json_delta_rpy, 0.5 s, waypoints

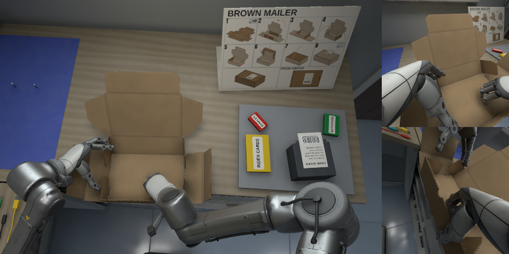R 484 -14 884, -10 -9 -99, 73 67 -14, 62, tips 12 12 134, 25 91 135, 6 89 135, -11 86 131. L 556 155 963, -13 -53 -84, -99 3 13, 104, tips 8 16 129, 25 -114 134, 7 -119 132, -12 -120 128. Base. Camera 378 -117 1882, 33 2 -94, 6 -100 0

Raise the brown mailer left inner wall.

{"right": {"position": {"x": -2.6, "y": -4.5, "z": -10.8}, "rotation": {"roll": -1.7, "pitch": 1.4, "yaw": 0.0}, "grip": 0.57, "thumb": {"thumb_x": 0.0, "thumb_y": 2.3, "thumb_z": 0.0}, "index": {"index_x": 0.0, "index_y": -1.1, "index_z": 0.9}, "middle": {"middle_x": 0.0, "middle_y": -1.3, "middle_z": 0.6}, "ring": {"ring_x": 0.0, "ring_y": -0.2, "ring_z": 0.0}}, "left": {"position": {"x": -36.3, "y": -5.9, "z": -7.3}, "rotation": {"roll": -0.1, "pitch": 0.3, "yaw": -0.2}, "thumb": {"thumb_x": -0.1, "thumb_y": 0.9, "thumb_z": 0.7}, "index": {"index_x": 0.3, "index_y": -4.3, "index_z": -2.9}, "middle": {"middle_x": -1.0, "middle_y": 0.0, "middle_z": -1.0}, "ring": {"ring_x": 0.5, "ring_y": 0.9, "ring_z": 0.5}}, "base": {"forward": -0.1, "left": -0.1, "turn_left": 0.0}}
